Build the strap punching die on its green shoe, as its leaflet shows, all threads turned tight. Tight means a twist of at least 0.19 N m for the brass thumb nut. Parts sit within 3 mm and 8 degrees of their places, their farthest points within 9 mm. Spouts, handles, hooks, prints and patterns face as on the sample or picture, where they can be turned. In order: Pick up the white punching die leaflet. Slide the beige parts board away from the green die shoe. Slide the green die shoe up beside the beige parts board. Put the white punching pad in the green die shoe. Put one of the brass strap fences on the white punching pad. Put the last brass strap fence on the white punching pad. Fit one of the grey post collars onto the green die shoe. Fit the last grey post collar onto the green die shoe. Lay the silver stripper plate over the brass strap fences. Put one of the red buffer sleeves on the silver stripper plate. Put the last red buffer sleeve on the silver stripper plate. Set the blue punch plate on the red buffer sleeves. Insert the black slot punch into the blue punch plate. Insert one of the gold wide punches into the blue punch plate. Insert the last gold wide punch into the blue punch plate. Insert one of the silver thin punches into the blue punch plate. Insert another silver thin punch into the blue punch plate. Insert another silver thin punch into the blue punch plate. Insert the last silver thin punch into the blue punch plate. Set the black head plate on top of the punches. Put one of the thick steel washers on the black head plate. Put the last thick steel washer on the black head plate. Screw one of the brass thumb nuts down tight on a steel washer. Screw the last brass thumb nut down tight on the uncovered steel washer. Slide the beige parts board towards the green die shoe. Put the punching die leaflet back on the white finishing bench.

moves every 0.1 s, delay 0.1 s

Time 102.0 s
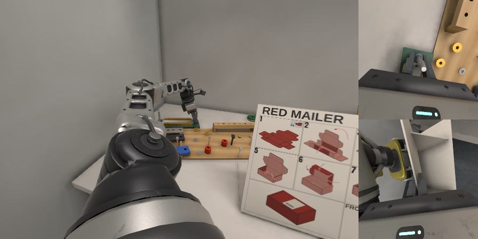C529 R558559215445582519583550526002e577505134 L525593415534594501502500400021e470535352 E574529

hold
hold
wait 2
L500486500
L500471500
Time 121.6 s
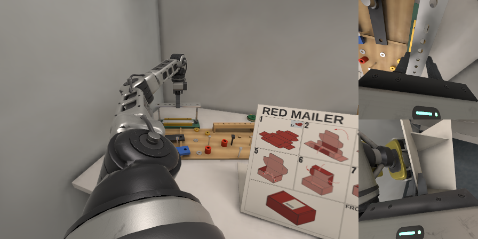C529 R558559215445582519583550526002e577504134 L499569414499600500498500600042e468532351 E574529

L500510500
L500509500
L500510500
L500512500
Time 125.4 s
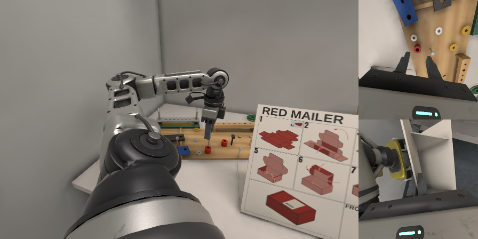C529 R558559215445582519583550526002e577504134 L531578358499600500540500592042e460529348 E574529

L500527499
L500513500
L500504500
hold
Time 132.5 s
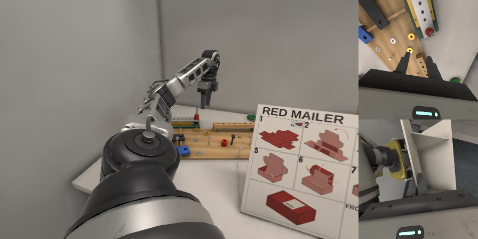C529 R558559215445582519583550526002e577504134 L534566399500600501557499582042e486537354 E574529

L525522455
L525522456
L525523457e500501501
L524523459
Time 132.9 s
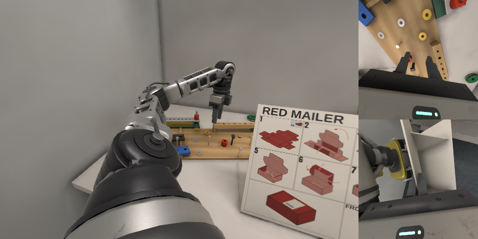C529 R558559215445582519583550526002e577504134 L545574381500600501558499582042e481539354 E574529

L518521469
L511519480
L505512490
L502504496500501500500
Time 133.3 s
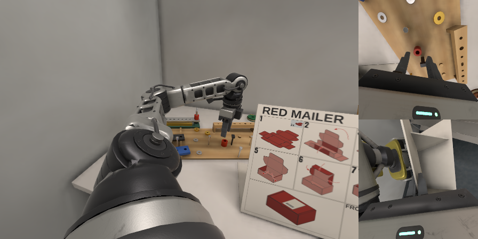C529 R558559215445582519583550526002e577504134 L552583369500600500558500582042e482540354 E574529

hold
hold
L500509501
L501518501
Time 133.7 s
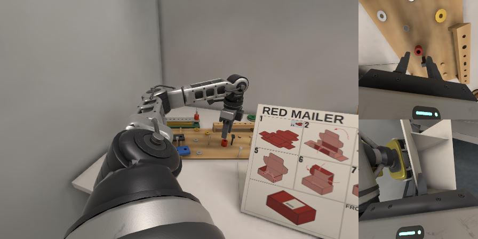C529 R558559215445582519583550526002e577504134 L552583369500600500558500581042e483540354 E574529

L500523501499499500500
L500523501
L500520500500500500500
L500514500
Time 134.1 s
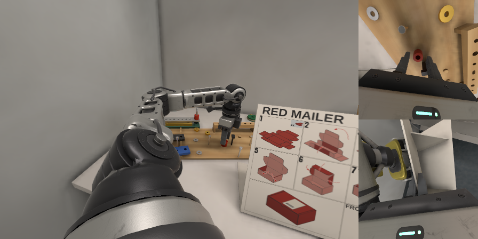C529 R558559215445582519583550526002e577504134 L552593369500600500558500582042e482542354 E574529

L500507500
hold
hold
L500500500500500500460
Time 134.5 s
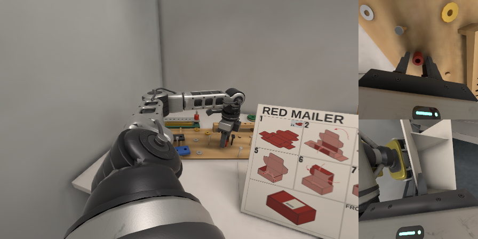C529 R558559215445582519583550526002e577504134 L552596369500600500558500581042e482542354 E574529

L500500500500500500460
L500500500500500500467
hold
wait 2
L498486501
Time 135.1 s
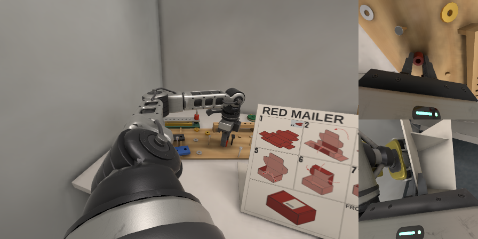C529 R558559215445582519583550526002e577504134 L552596369500600500558500581025e482542354 E574529

L495472503
L489467506500503500500
L483471510500508500500
L477475514500513500500
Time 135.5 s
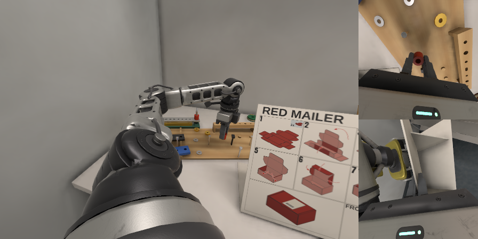C529 R558559215445582519583550526002e577504134 L549585371500600500561500579025e480540354 E574529

L474477515500516500500
L470478518500518500500
L467479520500519500500
L465481520500519500500
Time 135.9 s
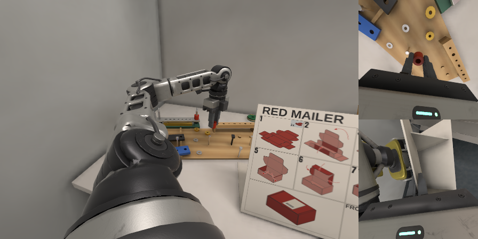C529 R558559215445582519583550526002e577504134 L537575378500600500578500562025e472534352 E574529

L465482520500519500500
L465484521500519500500
L465485521500519500500
L464486521500519500500
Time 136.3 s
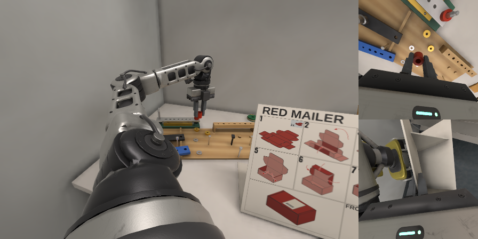C529 R558559215445582519583550526002e577504134 L522568386500600500592500538025e463528349 E574529

L464488521501518501500
L465490520501518501500
L465491520500519500500
L465492521500519500500
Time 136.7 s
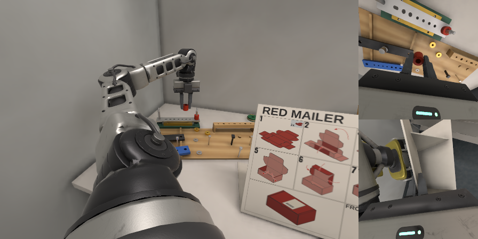C529 R558559215445582519583550526002e577504134 L506563395500600500599500512025e457524346 E574529

L465494521500519500500e495501498
L465496520500519500500e496501498
L466497520500519500500
L466498520501519501500
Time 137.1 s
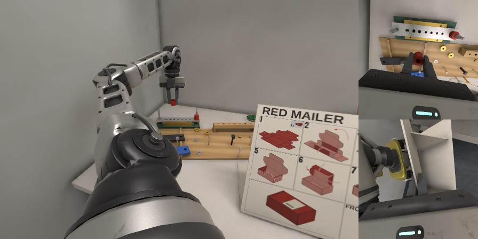C529 R558559215445582519583550526002e577504134 L491560404501600499599499484025e454524345 E574529

L468499519501519501500
L472500517500519500500
L477501514500518500500
L482505511501511500500
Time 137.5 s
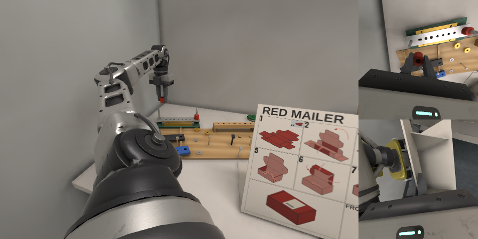C529 R558559215445582519583550526002e577504134 L479560410500600500592500461025e455523345 E574529

L485508509
L491506505
L497503502
hold
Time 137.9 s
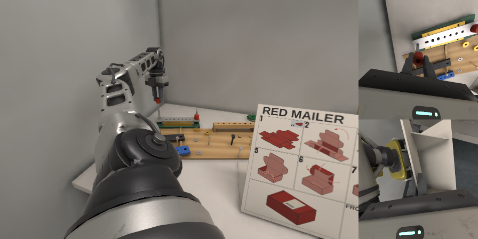C529 R558559215445582519583550526002e577504134 L473562414500600500588500452025e456524346 E574529

hold
L499508500499501501500
L499516500
L500516500
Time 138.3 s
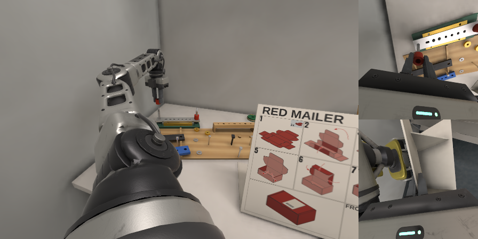C529 R558559215445582519583550526002e577504134 L473565414499600500587500451025e456524346 E574529

L499512500
L500510500
L500510500
L500511500
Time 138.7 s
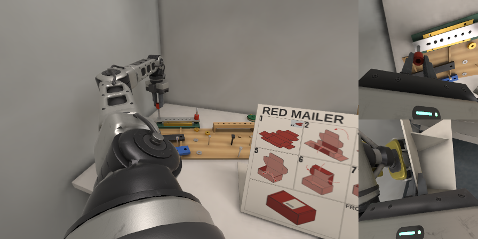C529 R558559215445582519583550526002e577504134 L473570414499600499587500451025e455524345 E574529

L500513500
L500516500
L500520500
L500524500
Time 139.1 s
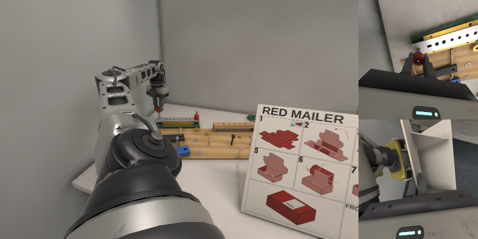C529 R558559215445582519583550526002e577504134 L473576414499600499587500451025e454525345 E574529

L500526500
L500520500
L500513500
L500506500
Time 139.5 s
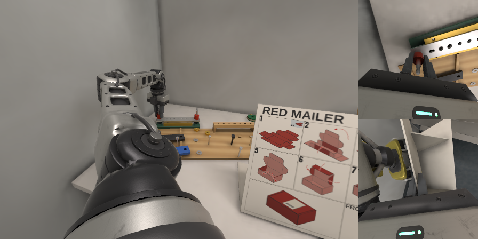C529 R558559215445582519583550526002e577504134 L473586414499600499587500451025e454526345 E574529

hold
hold
L500500500500500500514
hold
hold
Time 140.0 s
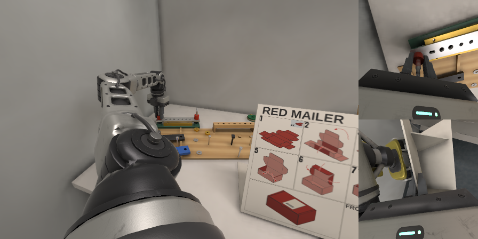C529 R558559215445582519583550526002e577504134 L473587414499600500587500451037e454527345 E574529

hold
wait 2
L500485500
L500470500e500499501
L499457499
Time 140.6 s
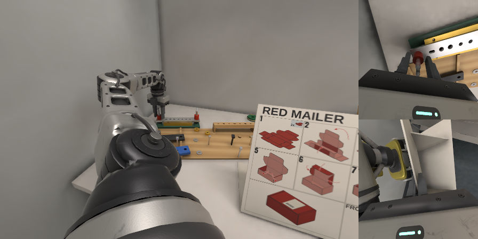C529 R558559215445582519583550526002e577504134 L473585414499600500587500451039e454526345 E574529

L500453496500501500500
L501461487500504500500
L503474477500507500520
L504486468500512500500
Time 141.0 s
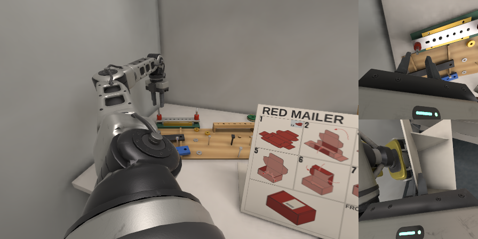C529 R558559215445582519583550526002e577504134 L473567412499600500586500449039e452524344 E574529

L505494462499517500500e471495478
L506500456499519500500e470499476
L506505452499519500500e470500473
L506511451499518500500e472500472
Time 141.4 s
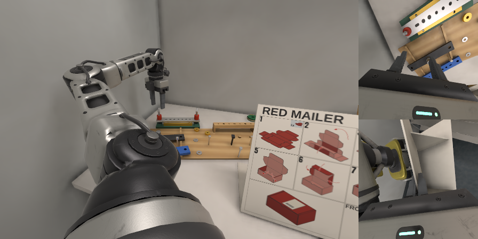C529 R558559215445582519583550526002e577504134 L475563396499600500573501431059e440521334 E574529

L506515451499518499500e475503473
L507519451499519499500e478504474
L507522451499519499500e480507475
L506525453499518500500e483508477
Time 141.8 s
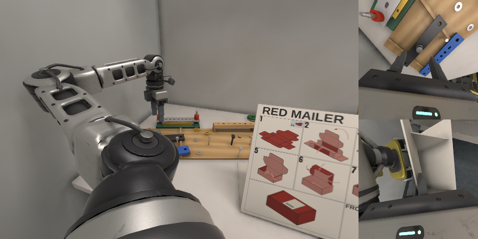C529 R558559215445582519583550526002e577504134 L478569375499600500552501414059e430521323 E574529

L505527456499518500500
L505528462499517500500
L504527469499513499500
L503526478499507499500
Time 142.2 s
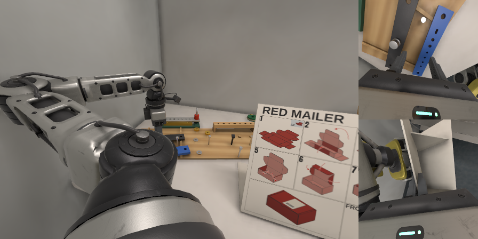C529 R558558215445582519583550526002e577504134 L481580357499600500527501404059e424524313 E574529

L502523487
L501514494
hold
hold
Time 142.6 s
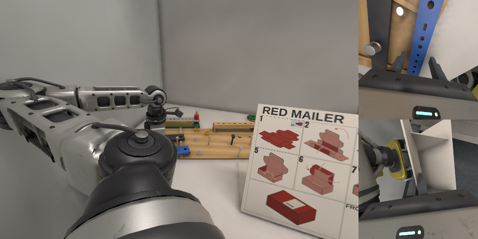C529 R558558215445582519583550526002e577504134 L482589350500600500521500402059e422525311 E574529

hold
L500507501e499506501
L500514501500501500500
L500515501
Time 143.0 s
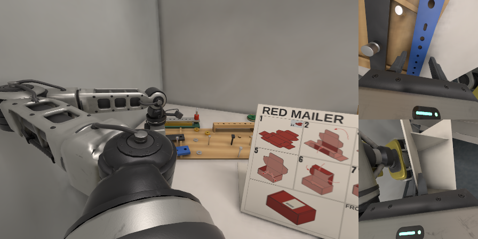C529 R558559215445582519583550526002e577504134 L482590350500600500522500402059e422526311 E574529

L500512500
L500506500
L500502500
hold
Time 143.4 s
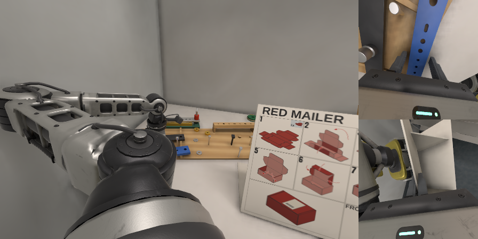C529 R558559215445582519583550526002e577504134 L482595350500600500521500402059e422527312 E574529

L500500500500500500460
L500500500500500500460
L500500500500500500460
L500500500500500500490
L500500500500500500490
L500500500500500500490
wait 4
L500488500
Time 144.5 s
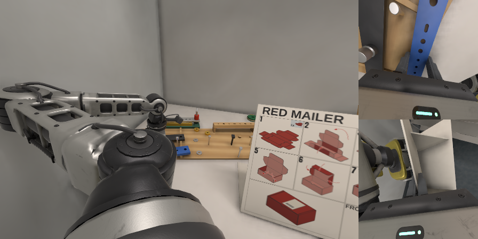C529 R558559215445582519583550526002e577504134 L482595350500600500521500402042e422527312 E574529

L500475500
L500467501
L501466503e500498500
L502471508500499500500e503498505
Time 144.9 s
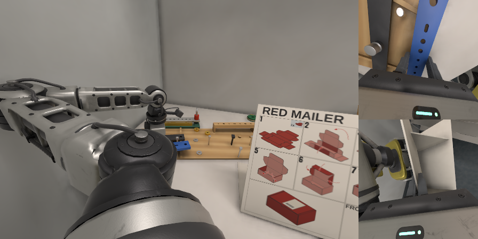C529 R558559215445582519583550526002e577504134 L482589350500600500521500402042e422525311 E574529

L503477513500497500500e505497509
L503485512500491500500
L503490510500485500500
L502493509500482500500
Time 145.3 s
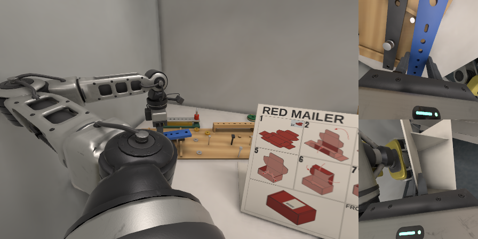C529 R558559215445582519583550526002e577504134 L483577355500600499527500404042e424524314 E574529

L503493509501481500500
L503494510501481500500
L503494511500481500500
L503494511500482500500e506499509
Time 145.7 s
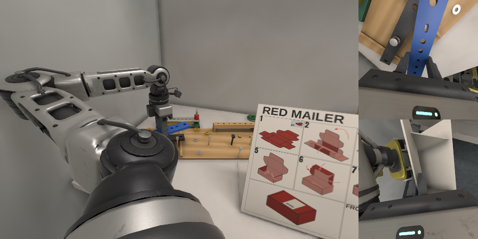C529 R558558215445582519583550526002e577504134 L484574359500600500552500415042e426522317 E574529

L503494512500482500500
L503494513500481500500
L504494513500481500500
L504494514501482500500
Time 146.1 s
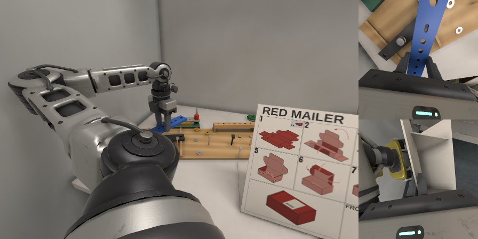C529 R558559215445582519583550526002e577504134 L486572364500600499574500433042e428521320 E574529

L504494514501482500500
L504495514500482500500
L504495514500482500500e508500510
L504495514500481500500e508501510
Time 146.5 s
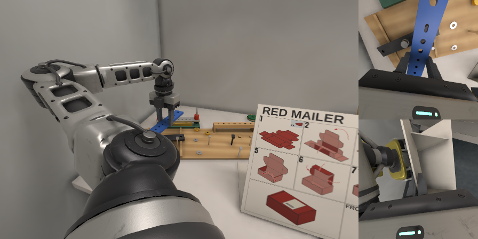C529 R558559215445582519583550526002e577504134 L487570370500600500590500456042e432519324 E574529

L504495514501481500500
L504496514501482500500
L504496514500482500500
L503496514500481500500
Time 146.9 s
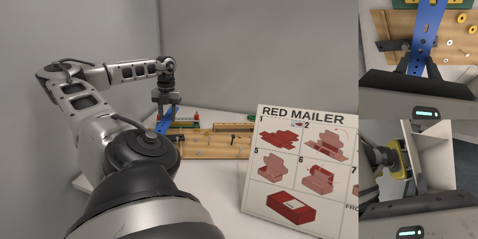C529 R558559215445582519583550526002e577504134 L489568376500600500598500482042e435519328 E574529

L504496514500481500500
L504496513500482500500
L504497513500482500500
L503497514501482500500e509503509
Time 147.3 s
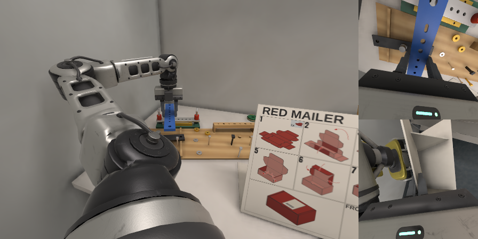C529 R558559215445582519583550526002e577504134 L491567382500600499599500510042e439518332 E574529

L504497514501482500500
L504497514500481500500
L504497514500481500500
L504497514500482500500
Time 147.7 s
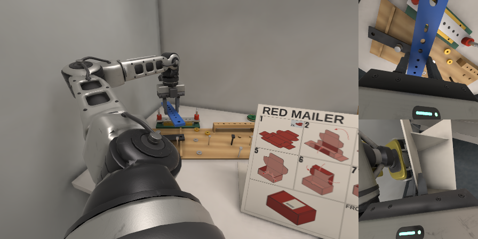C529 R558559215445582519583550526002e577504134 L492566388500600500593500538042e443518336 E574529

L504497514500482500500
L504498514500482500500
L503498514501481500500
L503499514501481501500
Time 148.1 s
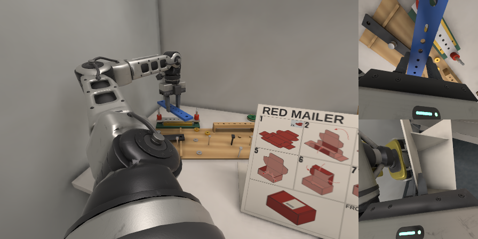C529 R558559215445582519583550526002e577504134 L494566394500600499579500561042e448519340 E574529

L504499514500482500500
L504499513500482500500
L503498513500481500500
L504498512500481500500e512509508
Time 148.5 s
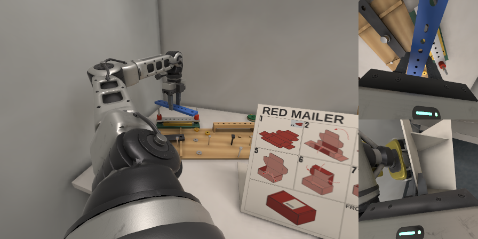C529 R558559215445582519583550526002e577504134 L495566400500600500559501581042e453520343 E574529

L504499511501483500500
L502500507501490500500
L500499502
L500498500500500500500
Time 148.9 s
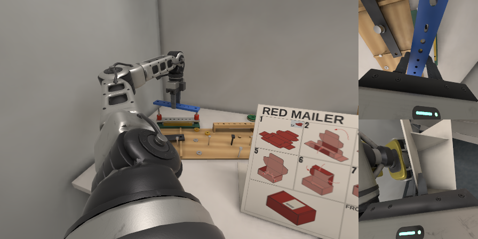C529 R558559215445582519583550526002e577504134 L496566405500600500538500592042e457523346 E574529

hold
hold
L501499504500492500500
L502500508500484500500
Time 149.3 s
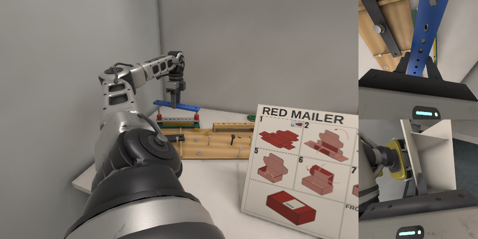C529 R558559215445582519583550526002e577504134 L497566405500600500538500592042e457523346 E574529

L503500510500481500500
L502499509500482500500
L502499508500483500500
L502501508500485500500
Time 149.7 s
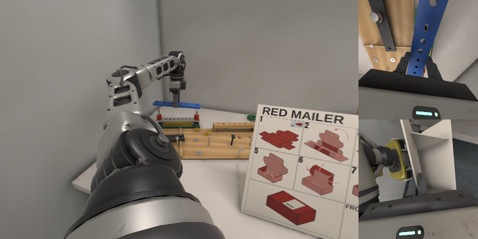C529 R558559215445582519583550526002e577504134 L497566409500600500513500599042e462526348 E574529

L503504511500491500500
L503507513
L503506508
hold
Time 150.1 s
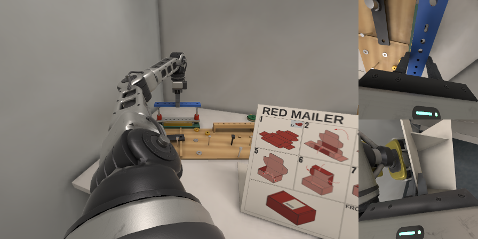C529 R558559215445582519583550526002e577504134 L499568414500600499499501600042e468530351 E574529

hold
hold
L499503500501500501500
L499508499
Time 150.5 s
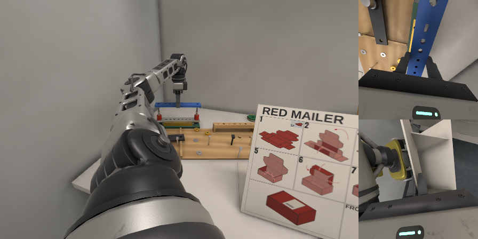C529 R558559215445582519583550526002e577504134 L499568414500600500499500600042e469531351 E574529

L499508499
L500507499
L500508500
L499509500
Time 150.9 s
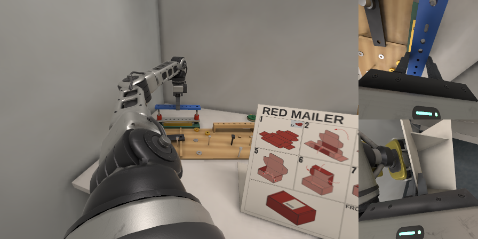C529 R558559215445582519583550526002e577504134 L499572414499600500499500600042e467530351 E574529

L500510500
L500511499
L500512499
L499513500
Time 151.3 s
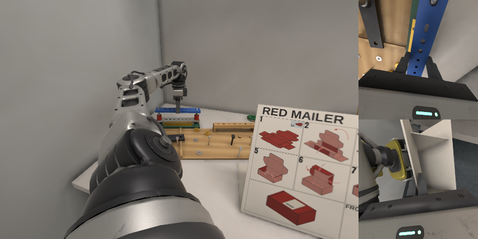C529 R558559215445582519583550526002e577504134 L499577414499600500499500600042e466529350 E574529

L500512500
L500508500
L500504499
hold
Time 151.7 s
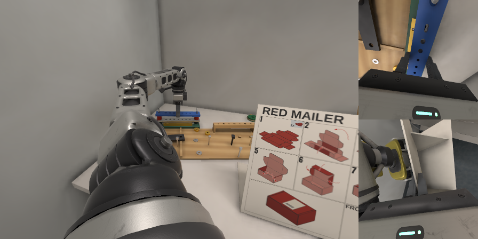C529 R558559215445582519583550526002e577504134 L499582414499600500499500600042e466529350 E574529

hold
hold
L499501500500500501512
hold
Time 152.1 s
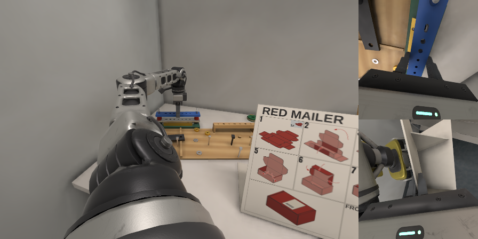C529 R558559215445582519583550526002e577504134 L499582414500600501499499600042e465529350 E574529

hold
hold
hold
hold
L501485499
